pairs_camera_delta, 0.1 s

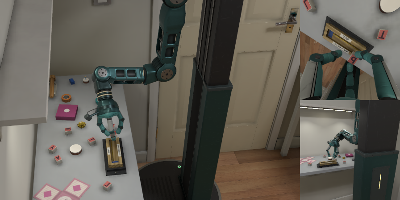R -152 136 1700, 15 87 47, -15 -45 88, 36, tips 0 -32 152, 20 12 153, -21 12 153. Base. Camera 1258, 3 -78 -62

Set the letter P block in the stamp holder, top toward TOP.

position x=-1 y=+2 z=+2 rotation rx=-0.1 ry=-0.3 rz=+0.3 grip=-15 thumb thumb_x=+0 thumb_y=+0 thumb_z=+0 index index_x=-5 index_y=-3 index_z=-2 middle middle_x=+4 middle_y=-3 middle_z=-1 | base forward=+0 left=+0 turn_left=+0.0
